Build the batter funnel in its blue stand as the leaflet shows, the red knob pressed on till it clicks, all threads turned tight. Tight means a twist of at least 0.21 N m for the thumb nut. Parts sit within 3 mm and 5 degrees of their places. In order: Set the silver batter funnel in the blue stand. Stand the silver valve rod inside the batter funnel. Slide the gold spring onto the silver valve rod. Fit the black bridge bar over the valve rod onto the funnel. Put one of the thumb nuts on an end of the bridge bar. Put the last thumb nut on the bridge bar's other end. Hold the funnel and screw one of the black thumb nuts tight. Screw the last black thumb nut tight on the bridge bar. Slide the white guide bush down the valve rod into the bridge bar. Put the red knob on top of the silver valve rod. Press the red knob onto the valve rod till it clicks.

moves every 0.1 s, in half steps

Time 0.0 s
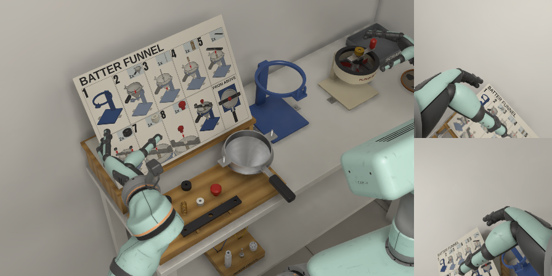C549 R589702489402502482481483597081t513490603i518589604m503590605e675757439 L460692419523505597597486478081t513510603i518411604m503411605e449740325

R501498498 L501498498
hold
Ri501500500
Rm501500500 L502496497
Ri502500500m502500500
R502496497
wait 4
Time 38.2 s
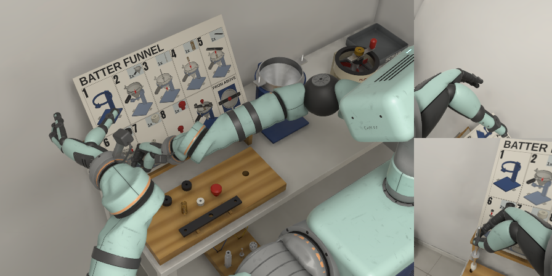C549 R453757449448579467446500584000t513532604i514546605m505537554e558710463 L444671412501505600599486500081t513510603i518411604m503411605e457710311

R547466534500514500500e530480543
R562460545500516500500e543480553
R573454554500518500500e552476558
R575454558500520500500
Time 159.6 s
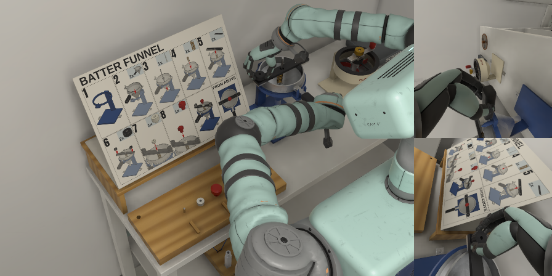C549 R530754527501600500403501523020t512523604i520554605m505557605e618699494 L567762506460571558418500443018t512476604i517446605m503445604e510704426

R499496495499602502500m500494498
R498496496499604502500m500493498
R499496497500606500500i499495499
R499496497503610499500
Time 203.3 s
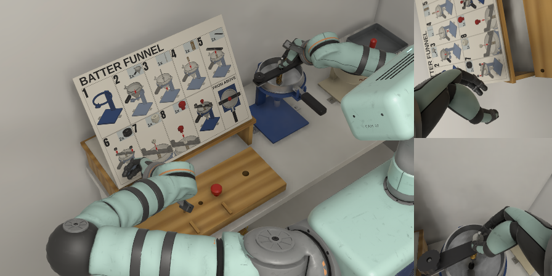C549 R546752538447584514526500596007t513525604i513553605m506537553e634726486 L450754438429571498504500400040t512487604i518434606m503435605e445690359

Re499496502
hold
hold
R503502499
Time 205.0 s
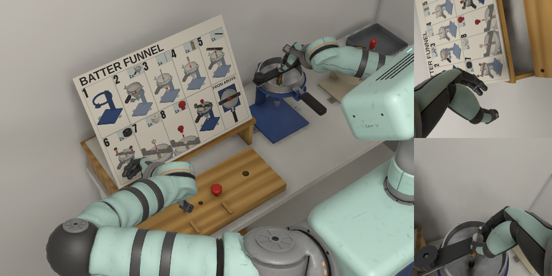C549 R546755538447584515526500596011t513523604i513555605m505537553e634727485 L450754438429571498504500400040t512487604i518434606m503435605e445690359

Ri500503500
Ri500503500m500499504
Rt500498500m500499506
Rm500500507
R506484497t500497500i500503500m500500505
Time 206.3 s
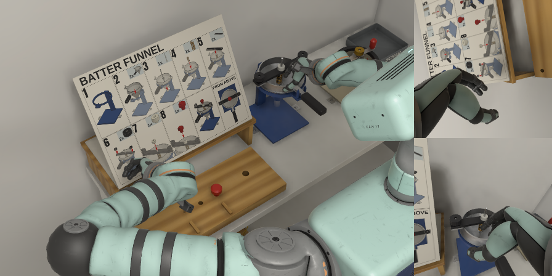C549 R545752515445583507512499599026t513513604i513566605m505536562e640728483 L450754438429571498504500400040t512487604i518434606m503435605e445690359

R449540417498474499500
R448542419500476500500
R448540419500478500500e461536487
R449540417498478499500e459532487
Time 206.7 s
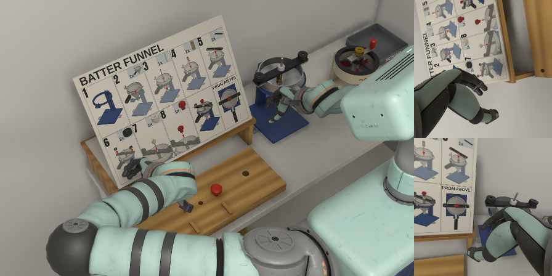C549 R533761497446584497494499600026t513513604i513566605m505536562e633736480 L450754438429571498504500400040t512487604i518434606m503435605e445690359

R446540418498478499500e456534484
R448540419500478500500e455534483
R448540419500478500500e456530481
R449542421499478502500e454526480
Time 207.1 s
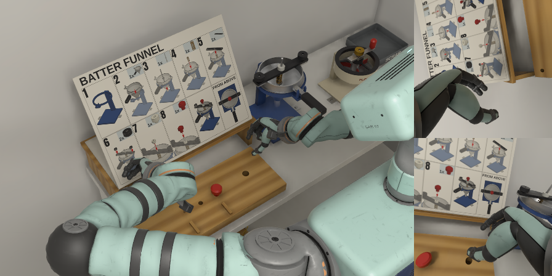C549 R521771478448584488477500597026t513513604i513566605m505536562e622744476 L450754438429571497504500400040t512487604i518434606m503435605e445690359

R450540427500476500500e456520484
R451542437500480500500e455520483
R454548452500490500500e456522476
R463546469
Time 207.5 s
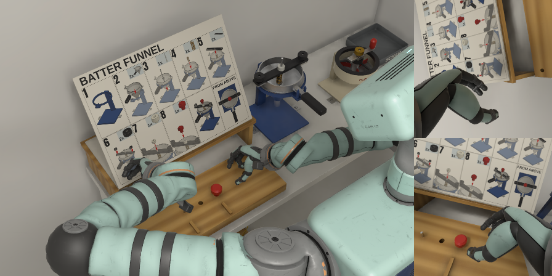C549 R510782464450584481464499593026t513513604i513566605m505536562e612749471 L450754438429571498504500400040t512487604i518434606m503435605e445690359

R474536485
R487520495
R497506501
hold
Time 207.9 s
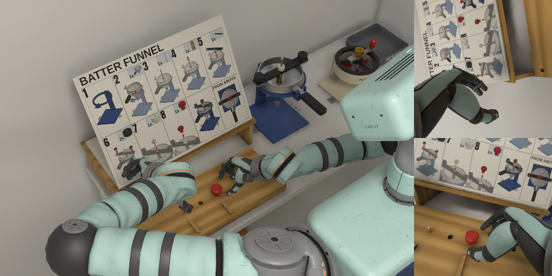C549 R506788462450584481464500593026t513513604i513566605m505536562e608751468 L449754437429571498504500400040t512487604i518434606m503435605e445690359

hold
R503496499
hold
R497504501
R489514507
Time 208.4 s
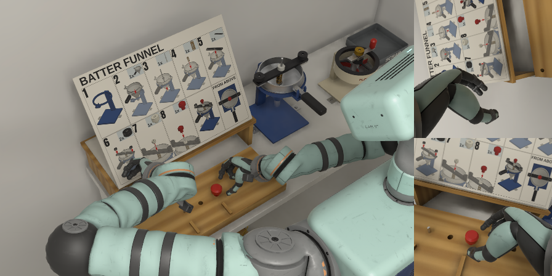C549 R505788462450584481464500593026t513513604i513566605m505536562e608751468 L450754437429571498504500400040t512487604i518434606m503435605e445690359

R485520510
R484522507
R486520504
R491516499
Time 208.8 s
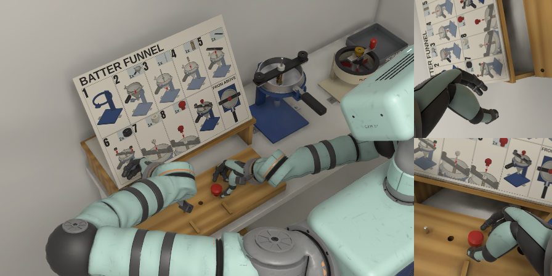C549 R501794464450584481464500593026t513513604i513566605m505536562e605752467 L449754438429571498504500400040t512487604i518434606m503435605e445690359

R495510497 L503496499
hold
hold
Rt500503500i500498500
Rt500509500i500492500
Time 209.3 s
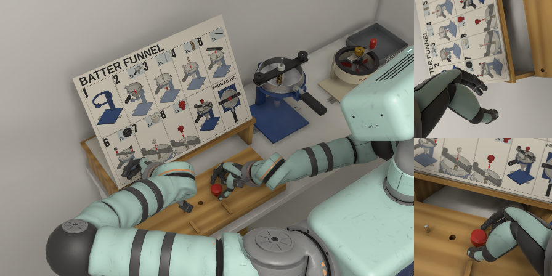C549 R500795464450584481464500593025t513513604i513566605m505536562e604752466 L449754438429571498504500400040t512487604i518434606m503435605e445690359

Rt500506501i500493501
Rt500505500i500496500
Rt500499500
Rt500504500i500494500
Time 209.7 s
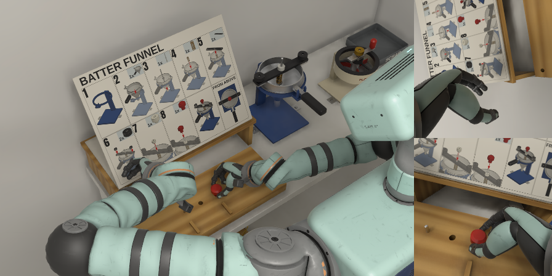C549 R500795464450584481464500593016t513519604i513560605m506536562e604752466 L449754438429571498504500400040t512487604i518434606m503435605e445690359

Ri500496500
Ri500501500
Rt500504499i501495499
Rt500510497i501488497m500500498
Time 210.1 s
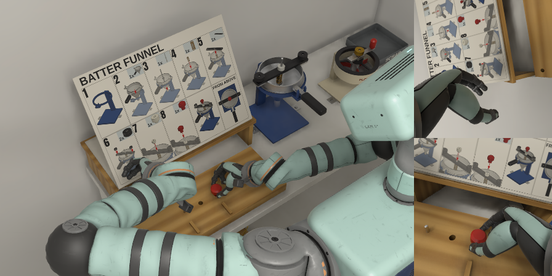C549 R501795464450584481464500593015t513521605i513560606m506536562e604752466 L450754438429571498504500400040t512487604i518434606m503435605e445690359

Rt501515496i502481495m500500497
Rt501515496i502483495
Rt501516496i502483495m500500497
Rm500500497
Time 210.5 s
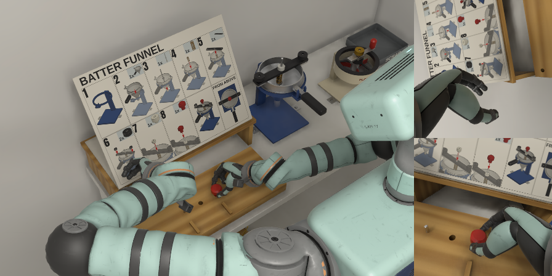C549 R500795464450584481464500593013t513521604i513558605m506536559e604752466 L449754438429571498504500400040t512487604i518434606m503435605e445690359

hold
hold
Ri503483495m500500497
hold
R504498500
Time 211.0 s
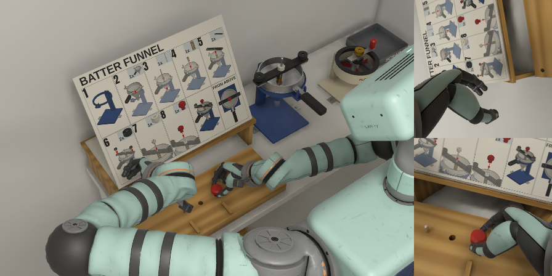C549 R500795464450584481464500593013t513521604i513558605m506536555e604752466 L449754438429571498504500400040t512487604i518434606m503435605e445690359

hold
Rm500501499
hold
hold
R503476502e499488513
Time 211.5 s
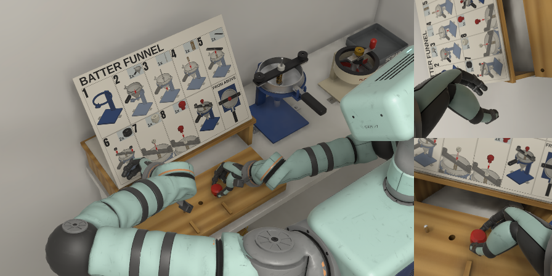C549 R501795464450584481464500593014t513521604i513558605m506537553e604752466 L449754438429571498504500400040t512487604i518434606m503435605e445690359

R505456503
R513450514499504502500
R521450531500508500500
R535446551500512500500e526480527
